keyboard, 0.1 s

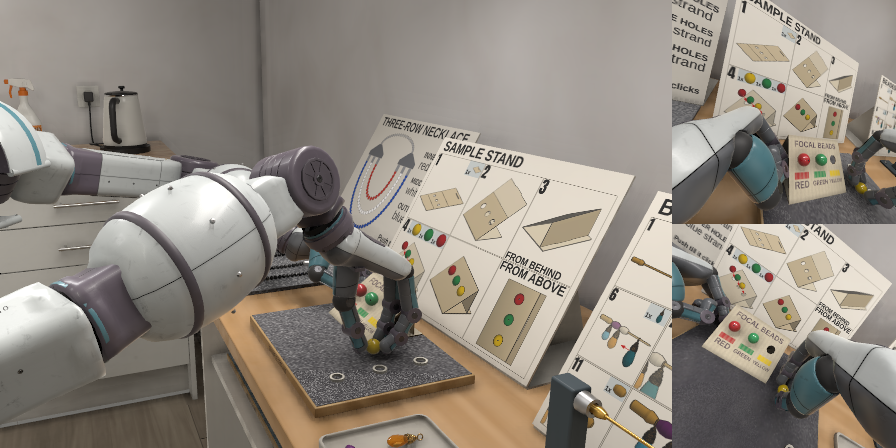R 48 376 816, -1 100 -1, 92 1 38, 12, tips 21 42 153, 30 74 155, 5 73 154. L 37 389 985, 30 57 -76, -93 0 -37, 0, tips 30 -55 100, 26 -59 153, 8 -55 93. Base. Camera 419, 0 26 97, 100 0 0

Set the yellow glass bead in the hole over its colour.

R> r7 w3 i1 q1 l2 x12
